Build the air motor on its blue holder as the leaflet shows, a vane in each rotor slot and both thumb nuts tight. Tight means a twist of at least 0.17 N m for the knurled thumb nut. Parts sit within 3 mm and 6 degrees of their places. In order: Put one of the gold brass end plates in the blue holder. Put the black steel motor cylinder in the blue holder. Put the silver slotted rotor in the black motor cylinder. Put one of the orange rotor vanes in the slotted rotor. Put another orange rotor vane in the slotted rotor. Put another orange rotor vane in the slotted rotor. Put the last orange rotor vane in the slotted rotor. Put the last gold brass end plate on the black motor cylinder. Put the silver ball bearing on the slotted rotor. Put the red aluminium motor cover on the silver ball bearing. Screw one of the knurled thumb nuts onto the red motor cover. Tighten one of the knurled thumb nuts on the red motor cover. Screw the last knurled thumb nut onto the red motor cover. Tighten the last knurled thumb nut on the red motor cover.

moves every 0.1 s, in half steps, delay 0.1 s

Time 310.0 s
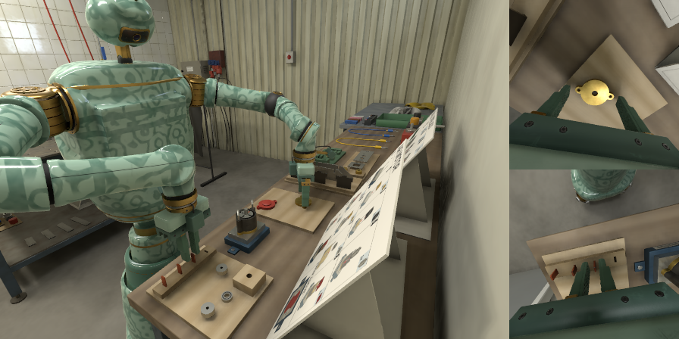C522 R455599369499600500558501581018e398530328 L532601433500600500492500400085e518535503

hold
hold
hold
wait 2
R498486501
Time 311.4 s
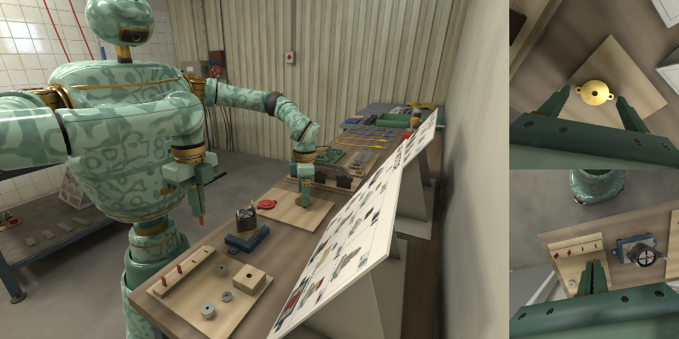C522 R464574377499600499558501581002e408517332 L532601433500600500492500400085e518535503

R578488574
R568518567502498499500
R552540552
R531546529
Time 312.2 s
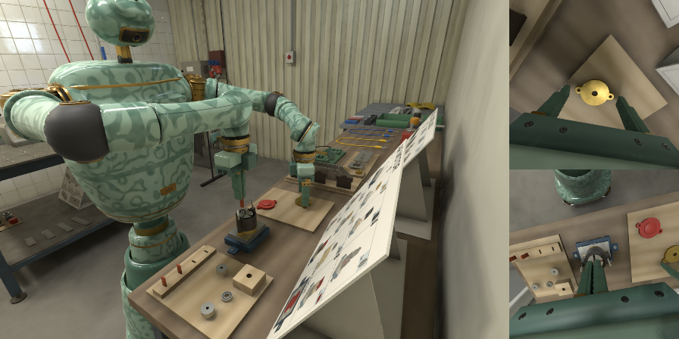C522 R484579396499600500558501582002e431520349 L532601433500600500492500400085e518535503

hold
hold
R499502498
R499506498
R498510501
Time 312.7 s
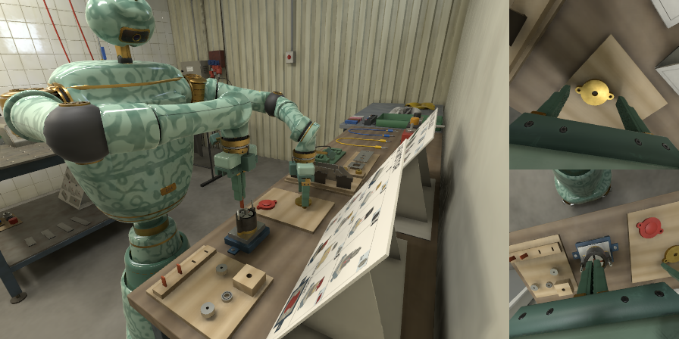C522 R484579396499600500558501582002e430520349 L532601433500600500492500400085e518535503

R498510501502502499500
R498510501
R499510498
R500510500
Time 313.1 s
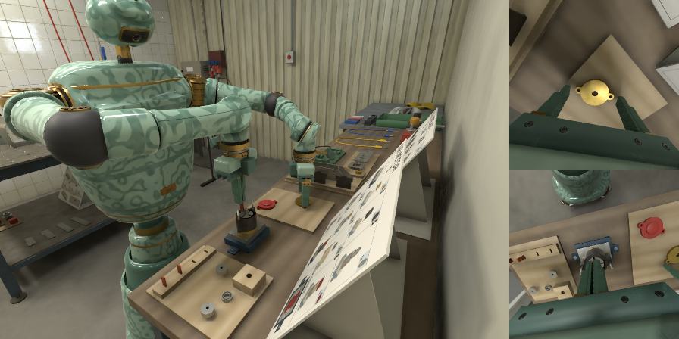C522 R484582396499600501558500581002e430522348 L532601433500600500492500400085e518535503

R500510500
R498508501
hold
hold
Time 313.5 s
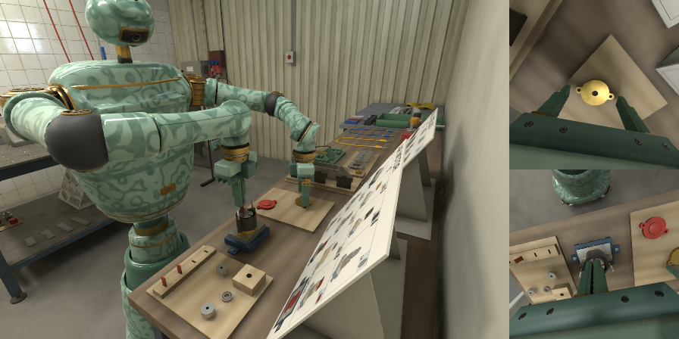C522 R484584396499600501558500581002e430523348 L532601433500600500492500400085e518535503

hold
R500510500
R500522500
R498524501
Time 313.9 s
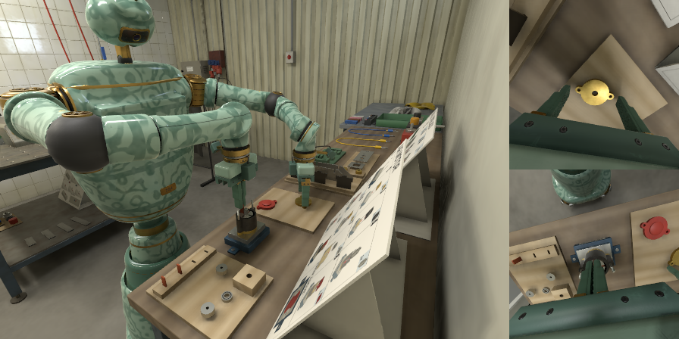C522 R484585396499600501558500581002e430524348 L532601433500600500492500400085e518535503

R498516501
R498508501
hold
hold
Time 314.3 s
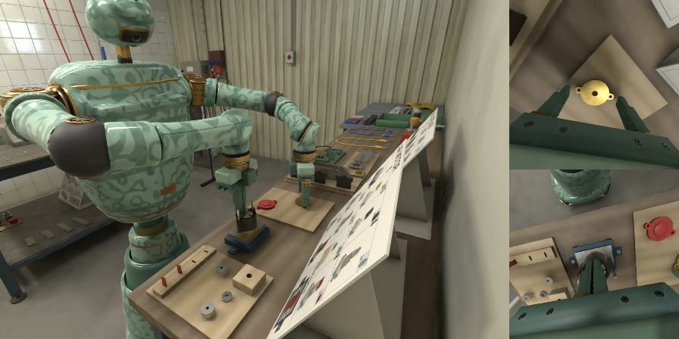C522 R484588396499600501558500581002e430526349 L532601433500600500492500400085e518535503

hold
R500500500500500500512
hold
hold
hold
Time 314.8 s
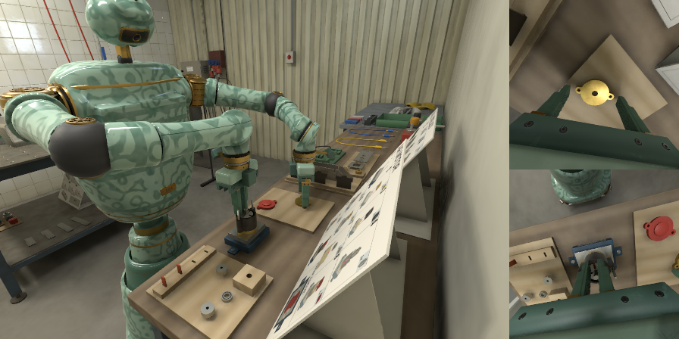C522 R484589396499600501558500581014e430526349 L532601433500600500492500400085e518535503

hold
hold
R496478498
R494456495500500500504
R483434483
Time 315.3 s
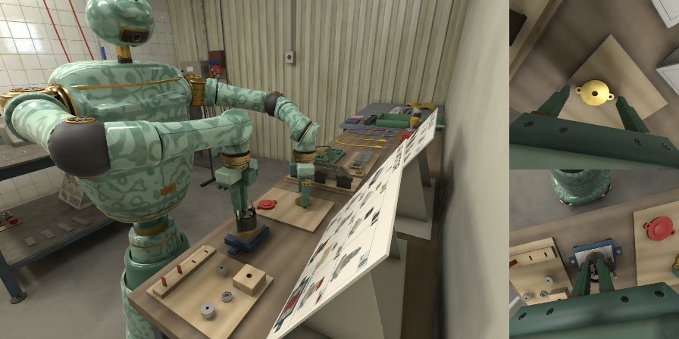C522 R484586396499600501558500581014e429523348 L532601433500600500492500400085e518535503

R468422469
R449428450
R436446435498500501500
R428472426
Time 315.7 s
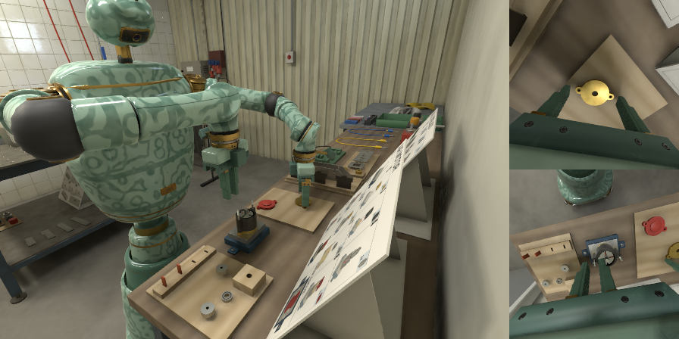C522 R478572389500600501558500581018e423516341 L532601433500600500492500400085e518535503

R424496424
R425520423
R429538428
R437560437
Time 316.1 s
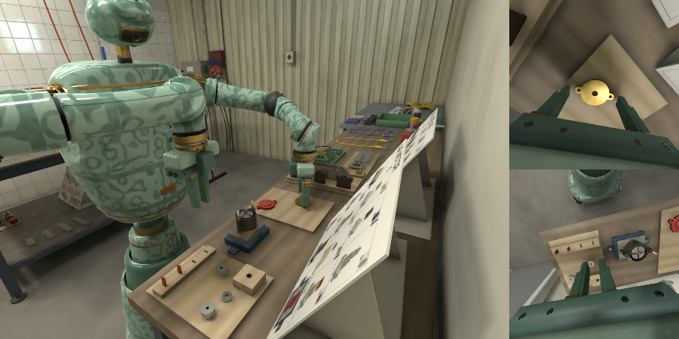C522 R462571373500600500558500581018e404514330 L532601433500600500492500400085e518535503

R448576448498500501500
R464580464
R479574478498500501500
R490558490
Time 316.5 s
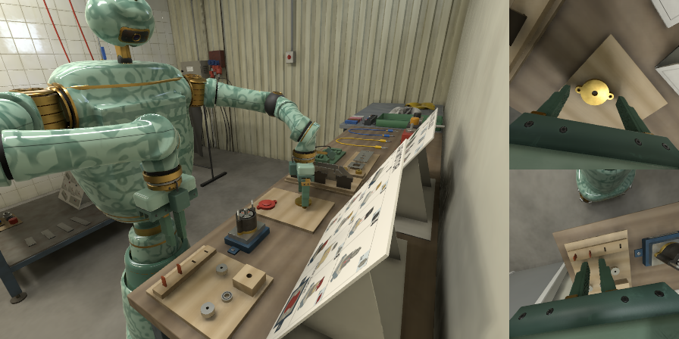C522 R451588362499600500558500581018e389523325 L532601433500600500492500400085e518535503

R495540496
R497520500
hold
hold
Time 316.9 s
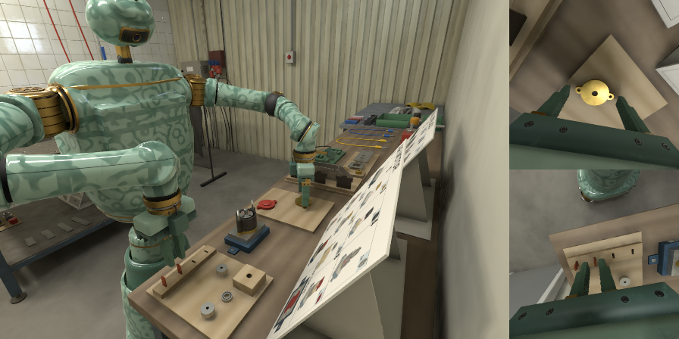C522 R450595361499600500558501581018e389526325 L532601433500600500492500400085e518535503

hold
hold
R500510500
R500520500
R500520500
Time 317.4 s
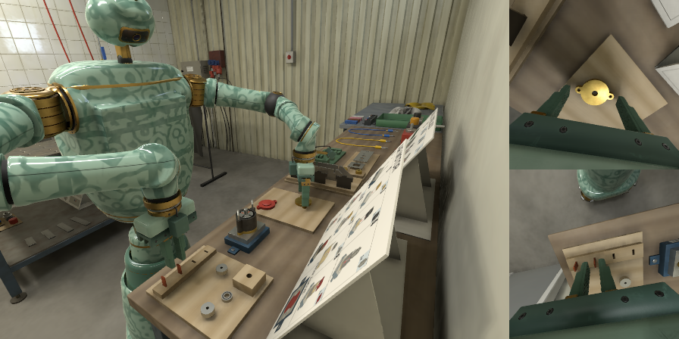C522 R450597361499600500558501581018e389527325 L532601433500600500492500400085e518535503

R501512502500500500500
R500506503
hold
hold
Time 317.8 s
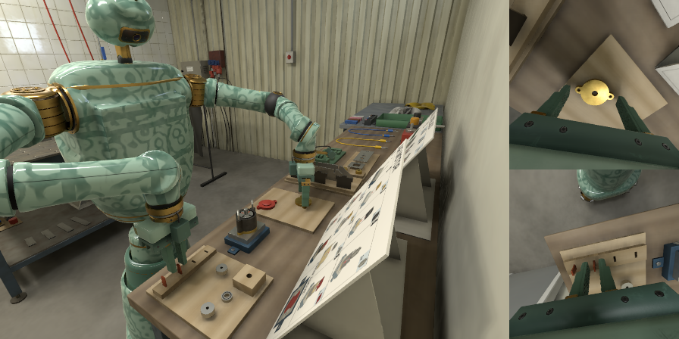C522 R450599361498600500558501581018e390528325 L532601433500600500492500400085e518535503

R500498500500500500482
hold
hold
hold
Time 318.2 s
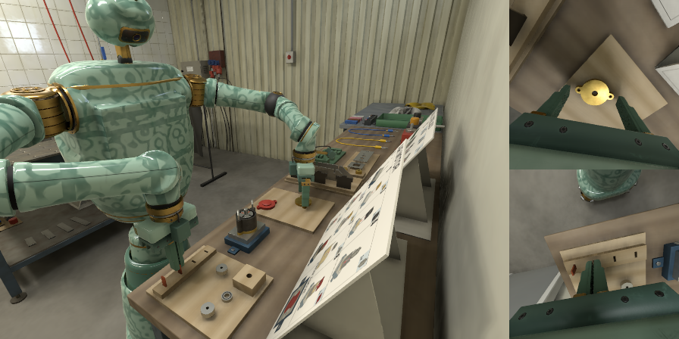C522 R450599361498600500558501581002e390528325 L532601433500600500492500400085e518535503

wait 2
R498488501
R498474501500498500500
R502454503500484500500
R511438509500466500500
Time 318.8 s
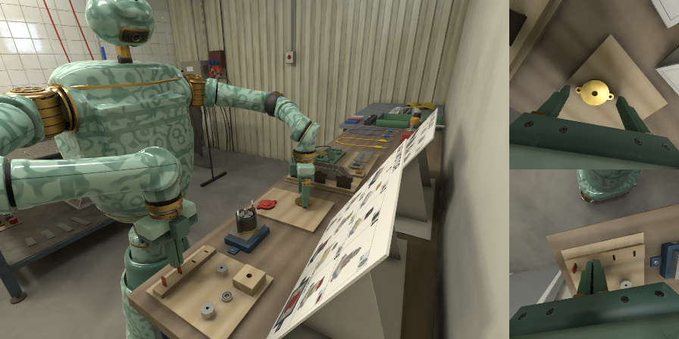C522 R450596361499600500558501582002e389527325 L532601433500600500492500400085e518535503

R527428525500446500500
R542428539500430500500
R558436550501418502500
R566448558501410502500
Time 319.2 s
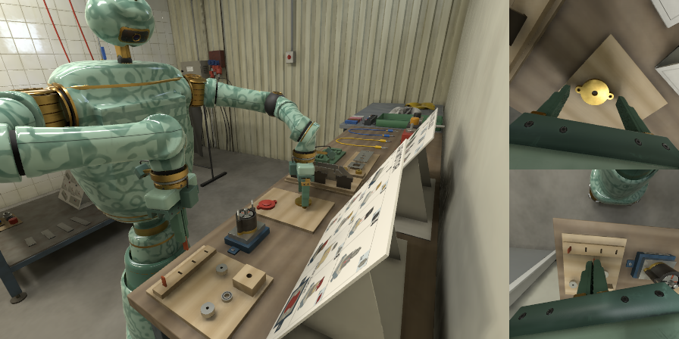C522 R457580367499600500516501599002e401515328 L532601433500600500492500400085e518535503

R571460562500408500500
R575468564500408497500
R577478566502412499500
R573490564502420499500
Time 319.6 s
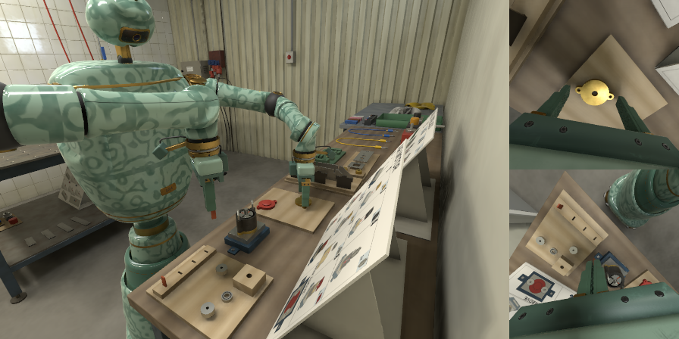C522 R473572380498600499450500586002e419508339 L532601433500600500492500400085e518535503

R560512553502438499500
R544530537500456497500
R523534518500478497500
R506530505
